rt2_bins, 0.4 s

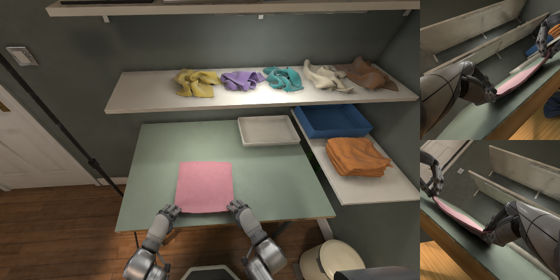R 409 -113 838, 70 33 -64, 58 28 77, 0, tips 17 41 136, 25 56 136, 6 56 137, -11 51 131. L 406 120 839, 70 -32 -64, -58 27 -77, 0, tips 17 -42 136, 25 -56 136, 6 -55 137, -11 -52 132. Base. Camera 128 -5 1624, 65 -4 -76, -6 -100 0

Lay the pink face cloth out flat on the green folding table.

0 123 128 126 128 128 128 255 128 127 128 128 128 128 128 128 128 128 128 128 122 128 125 128 128 128 255 128 128 128 128 128 128 128 128 128 128 128 128 128 128 128
